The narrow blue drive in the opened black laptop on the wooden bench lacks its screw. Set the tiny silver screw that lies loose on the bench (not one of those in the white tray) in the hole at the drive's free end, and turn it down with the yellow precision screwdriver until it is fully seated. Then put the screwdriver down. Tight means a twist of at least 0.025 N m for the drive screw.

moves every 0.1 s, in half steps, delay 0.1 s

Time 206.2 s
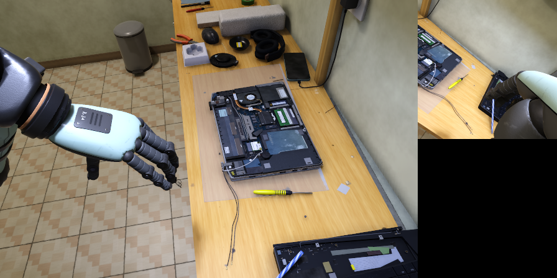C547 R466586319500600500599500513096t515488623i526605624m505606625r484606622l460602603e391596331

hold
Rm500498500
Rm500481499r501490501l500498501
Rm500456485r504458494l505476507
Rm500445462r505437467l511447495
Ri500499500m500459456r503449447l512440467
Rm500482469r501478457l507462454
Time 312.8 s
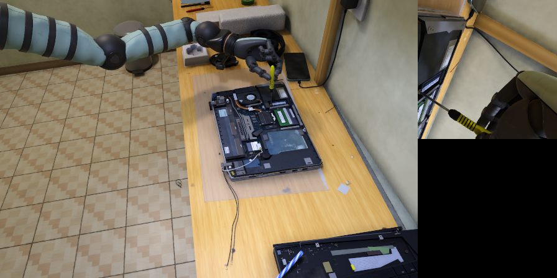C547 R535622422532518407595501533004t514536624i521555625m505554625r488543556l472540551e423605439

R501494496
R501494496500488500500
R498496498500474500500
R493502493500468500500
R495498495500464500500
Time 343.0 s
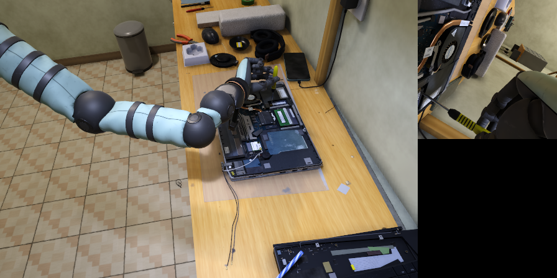C547 R536621419592517535464502593004t515536624i521556625m505554625r488543556l472540551e430606377

hold
hold
R500500500
R498502500
R498504500
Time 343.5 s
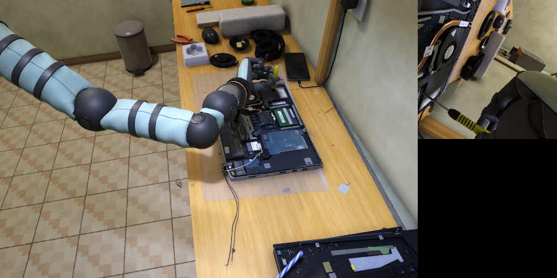C547 R535621420591518536463502593004t515536624i521556625m505554625r488543556l472540551e430605377

R498504500
hold
R500502500
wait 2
R498504500
R498508500500502500500
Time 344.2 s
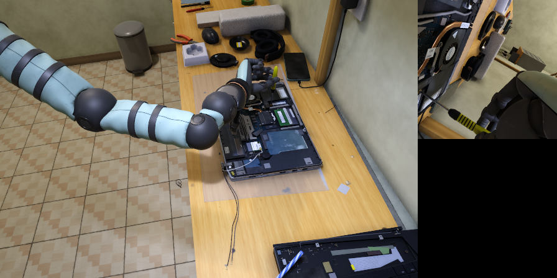C547 R535622420592518536463502593004t515536624i521555625m505554625r488543556l472540551e430605377

R498508500500512500500
R495508503500524500500
R493508509500532500500
R495506509500538502500
R495506507500540502500
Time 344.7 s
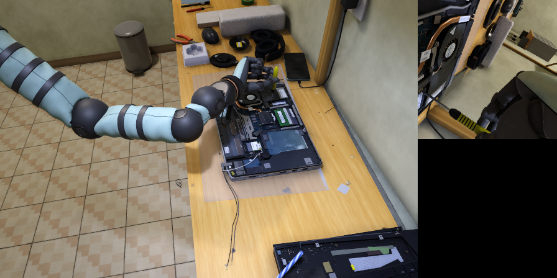C547 R536622420597518514485502599004t515536624i521556625m505554625r488543556l472540551e418620385

R493506507500540500500
R495506507500540500500
R497506508500540500500
R497506508500540500500
R497506508500540500500
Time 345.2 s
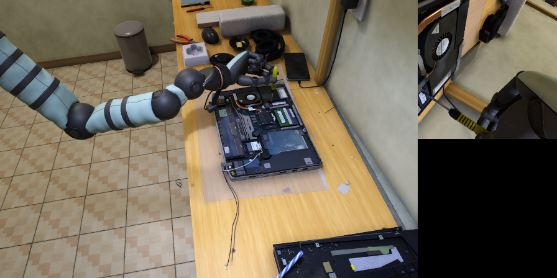C547 R535622420596518478522502598004t515536624i521555625m505554625r488543556l472540551e404630397

R497506508500540500500
R499506508500540500500
R499506508498540500500
R499506508498540502500
R499506506500540502500
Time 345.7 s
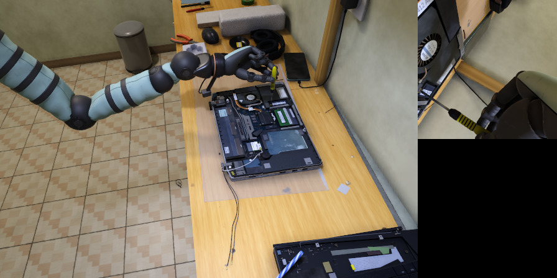C547 R535622421582518446555502584004t515536624i521555625m505554625r488543556l472540551e401631410

R501506506500540500500
R501506506500540500500
R501506508500542502500
R501508508500542502500
R503508507500540502500
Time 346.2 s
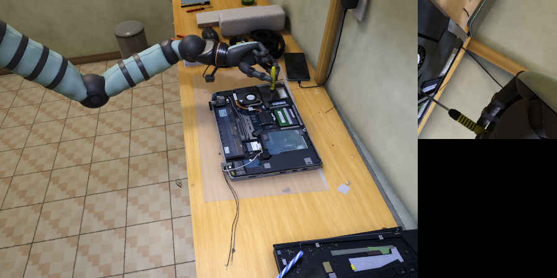C547 R535622422557518420582501558004t514536624i521555625m505554625r488543556l472540551e410622426

R501506504500538502500
R499506504500534502500
R499506504500530502500
R500506502500520502500
hold
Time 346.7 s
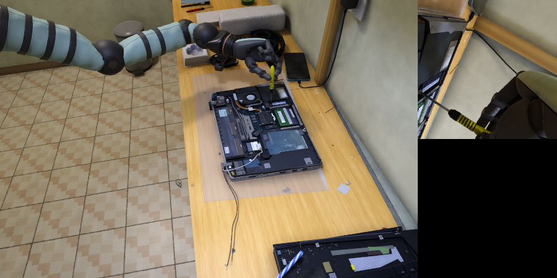C547 R535622422532518407594502533004t514536624i521555625m505554625r488543556l472540551e423605439

hold
R496506497
hold
hold
R498500498
R501496496
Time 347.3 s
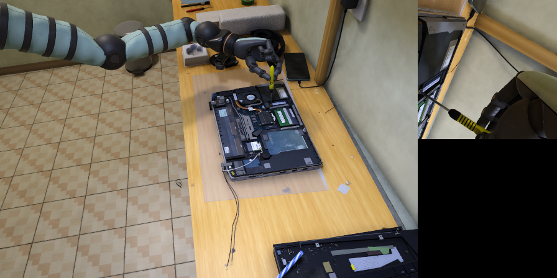C547 R535622422532518407595502532004t515536624i521555625m505554625r488543556l472540551e423605439

R501494496500490500500
R501494496500476500500
R493500493500468500500
R495500495500464500500
R497498495500462500500
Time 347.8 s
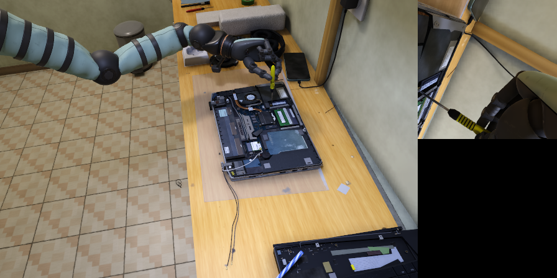C547 R535621421548519414587502549004t515536624i521556625m505554625r488543556l472540551e413619429

R497498495500460498500
R495500493500460498500
R495502493500462500500
R499500494500462500500
R499500494500460498500
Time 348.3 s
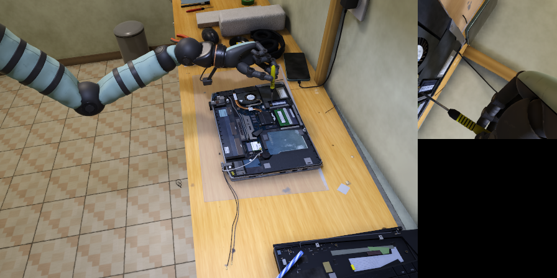C547 R535621421575518437564502577004t515536624i521556625m505554625r488543556l472540551e403630413

R499502492500460498500
R499502492500460500500
R501500494502460500500
R501500492502460500500
R503502492500460500500
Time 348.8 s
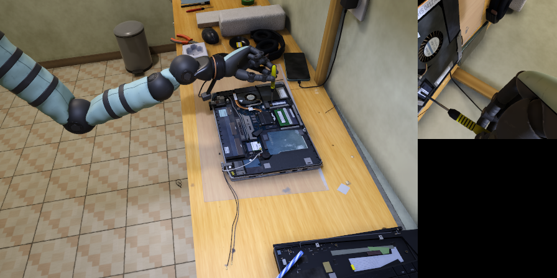C547 R535620420593517469532502595004t515536624i521556625m505554625r488543556l472540551e403631400

R503502492502460502500
R505500493502460502500
R505500491502460500500
R505500493502460500500
R505500493502460502500
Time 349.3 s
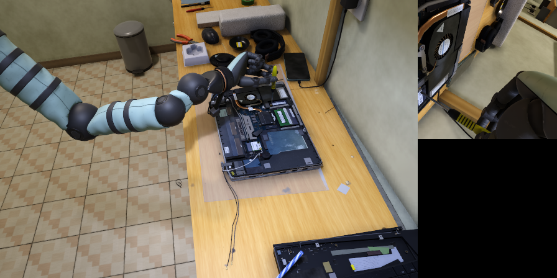C547 R535621420598517504495503600004t515536624i521556625m505554625r488543556l472540551e415623387

R505498493502462502500
R505498493500466502500
R505498495500470500500
R502496498502480500500
hold
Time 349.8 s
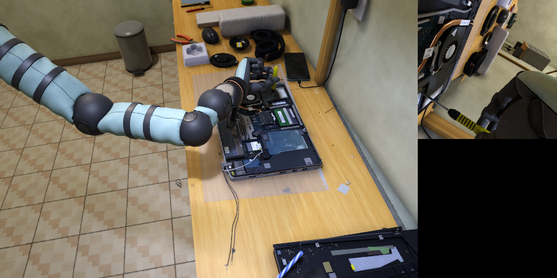C547 R536621419592517535464503593004t515536624i521556625m505554625r488543556l472540551e430606377

Rt504533484i498481491
hold
hold
R502502500
R500504502
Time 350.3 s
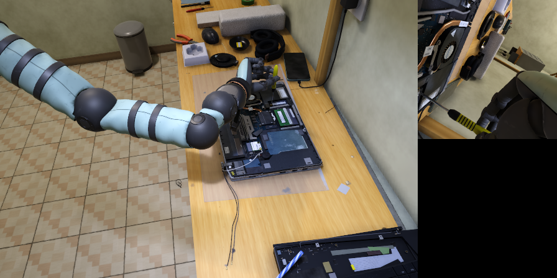C547 R535621419592518536463502593004t515536624i521555625m505554625r488543556l472540551e430605377

hold
R498504500
hold
hold
hold
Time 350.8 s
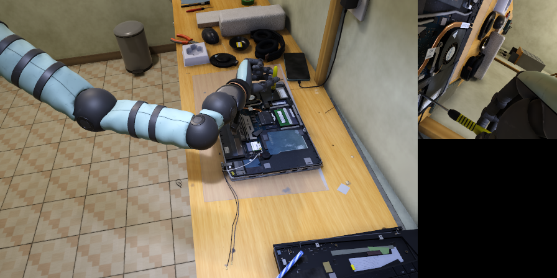C547 R535622420592518536463502593004t515536624i521555625m505554625r488543556l472540551e430605377

R498504500
R498508500500502500500
R498508502500512500500
R497506506500524502500
R493506507500532502500
R495506507500538500500
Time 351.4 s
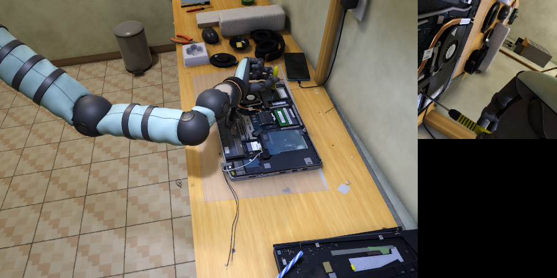C547 R535622420596518522478502597004t514536624i521555625m505554625r488543556l472540551e421616382

R495506507500540500500
R495506509500540500500
R497506508500540500500
R497506508500540500500
R497506506500540500500
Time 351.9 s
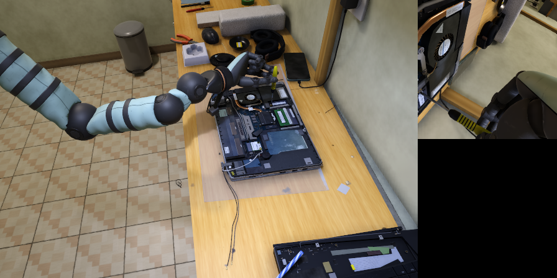C547 R535622420597518486514502599004t514536624i521555625m505555625r488543556l472540551e406629395

R497506506500540502500
R497506508500540502500
R499506508500540500500
R499506508500540500500
R499506506500540500500t506533484
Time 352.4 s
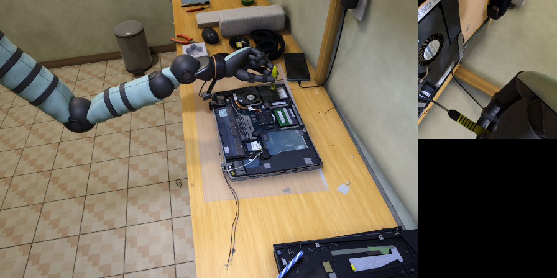C547 R535622421586518452549501587004t514536624i521555625m505555625r488543556l472540551e401632407

R501506506498540502500
R501506506498540502500
R501506508500542502500
R501506506500542502500
R503506507500540502500
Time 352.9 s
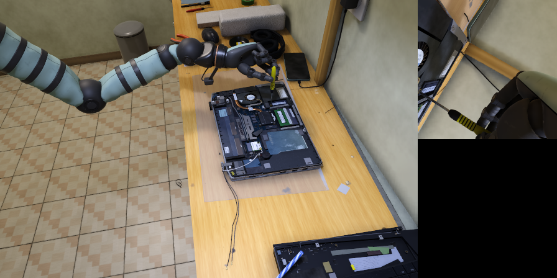C547 R535622421562518424577501564004t514536624i521555625m505555625r488543556l472540551e408625422

R501508504500540502500
R501508504500538502500
R501506504500534502500
R499506504500532502500
R498506502500520500500
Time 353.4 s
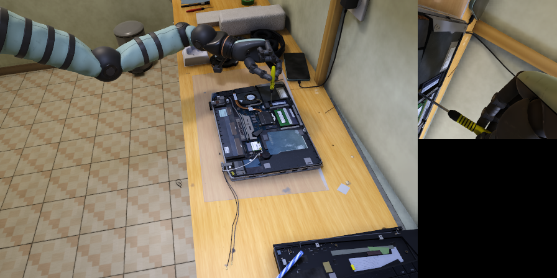C547 R535622422534518408594502535004t514536624i521555625m505555625r488543556l472540551e422607437

hold
R497506495500502502500
R498506500
Rt507533484
hold
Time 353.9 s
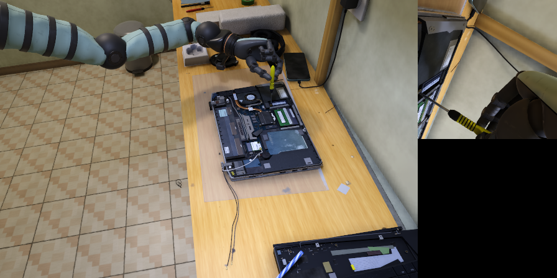C547 R535622422531518407595502532004t514536624i521555625m505555625r488543556l472540551e423604439

R500500498
R503494496
R501494496502488500500
R498496498500476500500
R491502493500468500500
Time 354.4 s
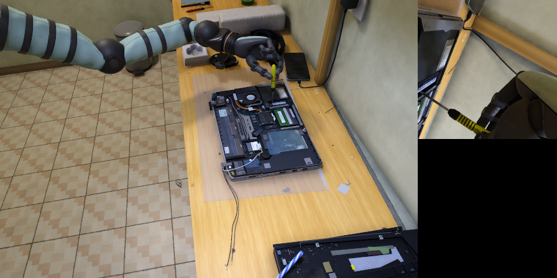C547 R535621422539518410591502540004t515536624i521555625m505554625r488543556l472540551e419611435

R495498495500464498500
R497498493500462498500
R497500495500462500500
R495500495500462500500
R497500495500460500500
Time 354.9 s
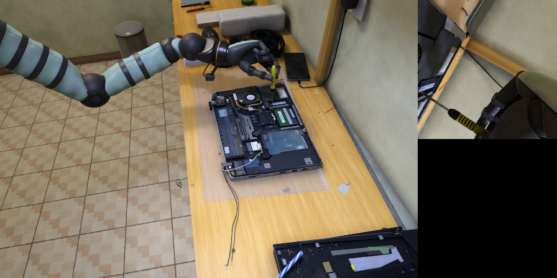C547 R535621421568519429572502569004t515536624i521555625m505554625r488543556l472540551e406627419

R497500493500460498500
R497500492500460498500
R499502494500460500500
R501502492500460500500
R501502492500460500500
